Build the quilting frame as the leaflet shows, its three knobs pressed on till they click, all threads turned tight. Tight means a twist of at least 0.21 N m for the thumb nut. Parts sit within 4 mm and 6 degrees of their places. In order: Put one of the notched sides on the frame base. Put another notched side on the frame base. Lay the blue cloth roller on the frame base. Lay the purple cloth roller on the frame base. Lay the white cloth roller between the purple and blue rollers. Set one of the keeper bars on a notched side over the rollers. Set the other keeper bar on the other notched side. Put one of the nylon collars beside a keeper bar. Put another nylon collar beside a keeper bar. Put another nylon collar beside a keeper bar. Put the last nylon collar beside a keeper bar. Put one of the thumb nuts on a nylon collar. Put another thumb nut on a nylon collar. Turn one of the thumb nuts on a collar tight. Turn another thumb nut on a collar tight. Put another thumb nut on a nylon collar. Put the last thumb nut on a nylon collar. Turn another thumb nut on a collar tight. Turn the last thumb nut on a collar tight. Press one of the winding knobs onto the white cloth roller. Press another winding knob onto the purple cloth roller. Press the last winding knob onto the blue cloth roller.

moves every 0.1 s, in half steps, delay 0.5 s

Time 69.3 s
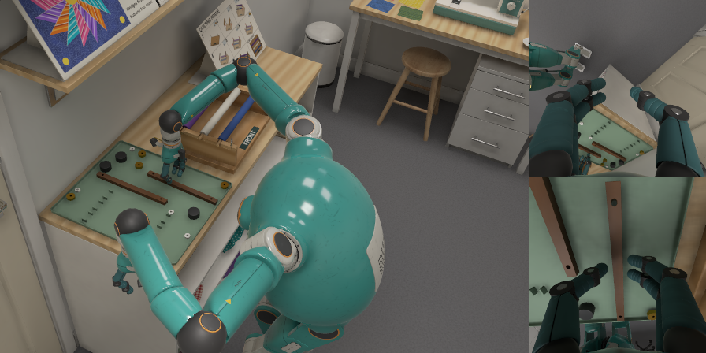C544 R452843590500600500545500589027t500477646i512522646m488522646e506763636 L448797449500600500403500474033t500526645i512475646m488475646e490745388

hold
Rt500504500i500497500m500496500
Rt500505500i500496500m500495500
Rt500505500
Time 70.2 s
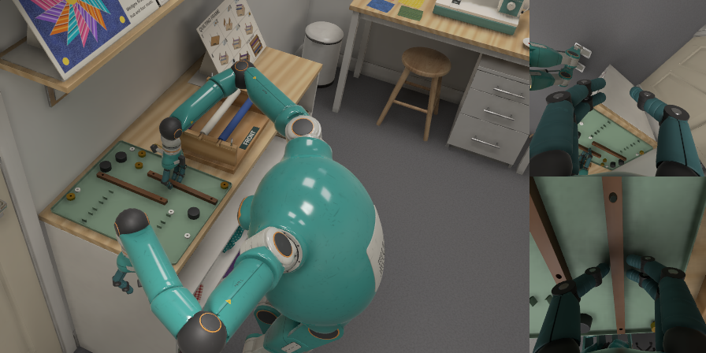C544 R452847590500600500545500589020t500481646i512519646m488518646e506766636 L448797449500600500403500474033t500526645i512475646m488475646e490745388

Rt500515493i500490496m500489495
Rt500524488i500484492m500482493
R500496500t500525487i500482492m500480492
R500472500
R502444503
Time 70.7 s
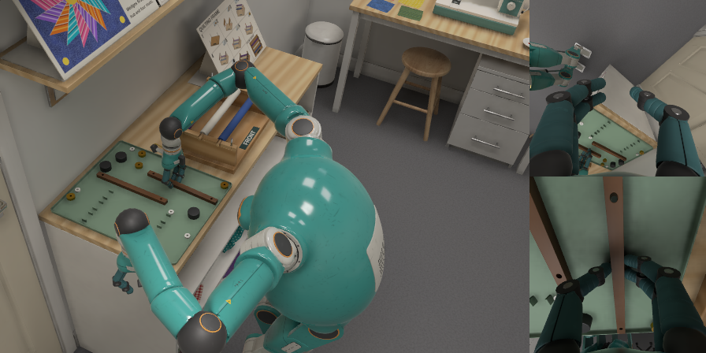C544 R452847590500600500545500589015t500483646i512516647m488516646e506766636 L448797449500600500403500474033t500526645i512475646m488475646e490745388

R508426523500498500500t500523488i500482492
R517420547502496499500
R522426569503496498500
R527438580503496498500e563468525
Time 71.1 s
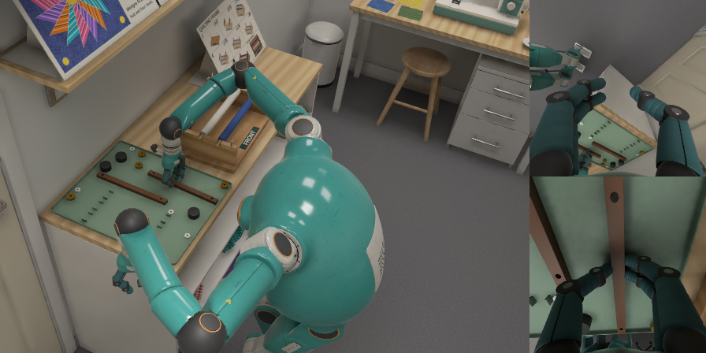C544 R452845590500600500545500589012t500486645i512515646m488515646e506765636 L448797449500600500403500474033t500526645i512475646m488475646e490745388

R529444586502496499500e566470523
R529444586503496498500e564474520
R529446586503496498500
R528448582503496498500
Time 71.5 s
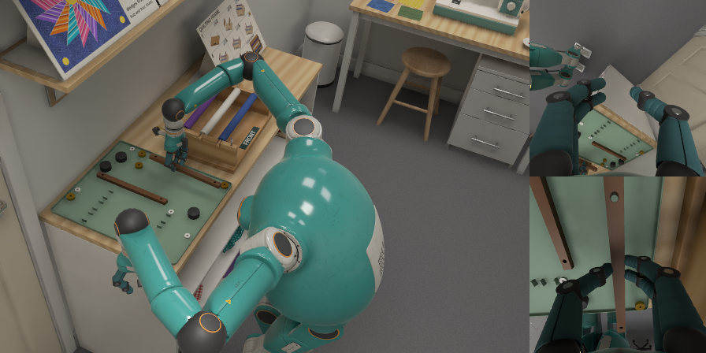C544 R456827602501600502543498590012t500486645i512515646m488515646e515757640 L448796449500600500403500474033t500526645i512475646m488475646e490745388

R524456568503496498500
R516466549
R509482528
hold
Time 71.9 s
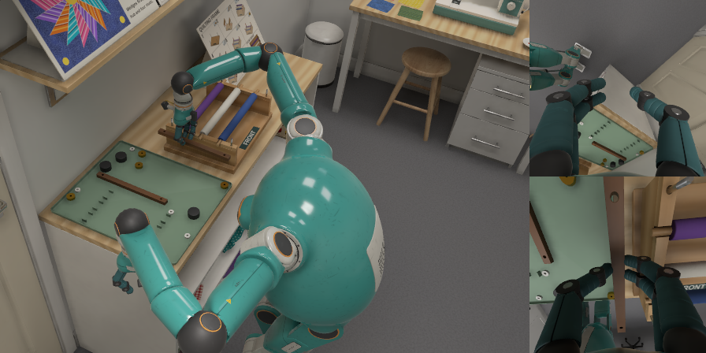C544 R462816618501600503541496591012t500486645i512515646m488515646e529752645 L448796449500600500403500474033t500526645i512475646m488475646e490744388

hold
hold
hold
R497506499499498498500
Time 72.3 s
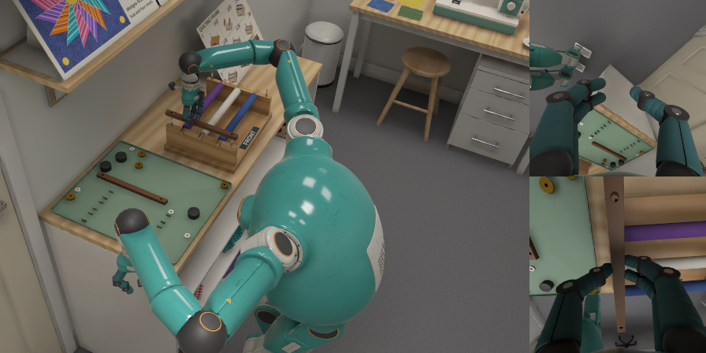C544 R466809630502600505539495592012t500486645i512515646m488515646e536750646 L448797449500600500403500474033t500526645i512475646m488475646e490744388

R497510499
R497512499498500497500
R497512499
R499514498499500498500
R500516500
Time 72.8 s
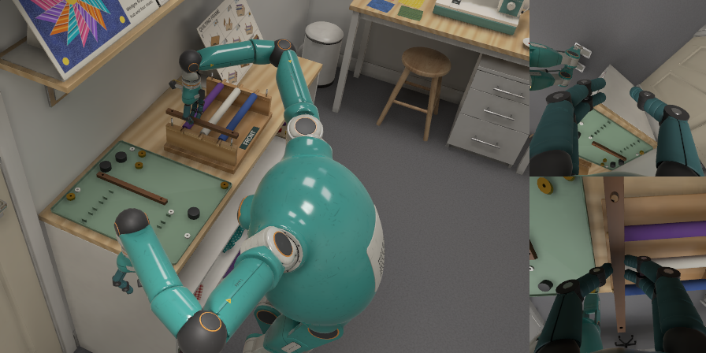C544 R465809630502600505539495592012t500486645i512515646m488515646e536750646 L448796449500600500403500474033t500526645i512475646m488475646e490744388

R501516502
R500514500
R500508500
hold
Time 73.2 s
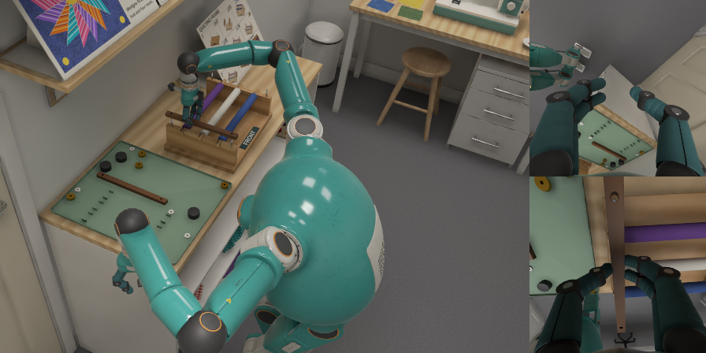C544 R465812630504600504538495592012t500486645i512515646m488515646e534751646 L448797449500600500403500474033t500526645i512475646m488475646e490744388

hold
R500514500
R500524500
R500518500
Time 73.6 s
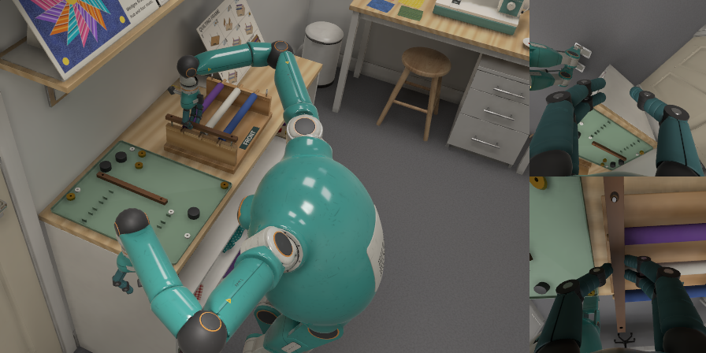C544 R465815630504600504538495592012t500486645i512515646m488515646e534752647 L448796449500600500403500474033t500526645i512475646m488475646e490744388

R500506500
hold
R500500500
hold
